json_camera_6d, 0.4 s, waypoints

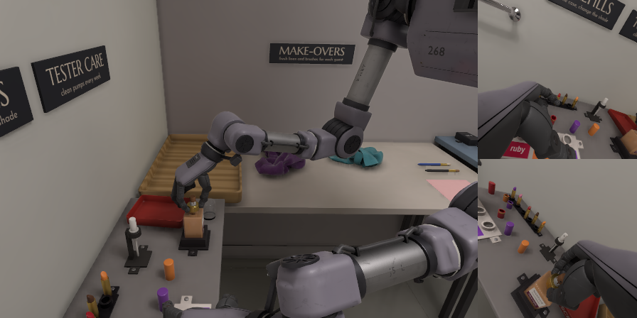R -120 121 803, -2 90 44, -93 14 -33, 23, tips 15 27 124, 22 64 125, 5 65 125, -12 42 56, -27 39 52. L -65 237 494, -24 18 95, 96 -10 26, 54, tips 15 0 124, 25 -93 126, 5 -43 74, -11 -40 66, -27 -38 59. Base. Camera 574, 2 -90 -43
{"right": {"position": [-0.120, 0.121, 0.803], "rotation": [0.356, 0.419, -0.835, -0.934, 0.142, -0.326], "gripper": 0.023, "thumb": [0.015, 0.027, 0.124], "index": [0.022, 0.064, 0.125], "middle": [0.005, 0.065, 0.125], "ring": [-0.012, 0.042, 0.056], "little": [-0.027, 0.039, 0.052]}, "left": {"position": [-0.065, 0.237, 0.494], "rotation": [-0.145, -0.978, 0.147, 0.960, -0.104, 0.259], "gripper": 0.054, "thumb": [0.015, 0.000, 0.124], "index": [0.025, -0.093, 0.126], "middle": [0.005, -0.043, 0.074], "ring": [-0.011, -0.040, 0.066], "little": [-0.027, -0.038, 0.059]}, "base": [0.000, 0.000, 0.000]}

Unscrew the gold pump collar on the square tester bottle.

{"right": {"position": [-0.121, 0.120, 0.803], "rotation": [0.945, 0.159, -0.287, -0.328, 0.404, -0.854], "gripper": 0.008, "thumb": [0.016, 0.041, 0.120], "index": [0.021, 0.058, 0.124], "middle": [0.005, 0.059, 0.123], "ring": [-0.012, 0.043, 0.056], "little": [-0.027, 0.040, 0.051]}, "left": {"position": [-0.066, 0.237, 0.494], "rotation": [-0.145, -0.978, 0.147, 0.960, -0.103, 0.259], "gripper": 0.054, "thumb": [0.015, 0.000, 0.124], "index": [0.025, -0.093, 0.126], "middle": [0.005, -0.043, 0.074], "ring": [-0.011, -0.040, 0.066], "little": [-0.027, -0.038, 0.059]}, "base": [0.000, 0.000, 0.000]}
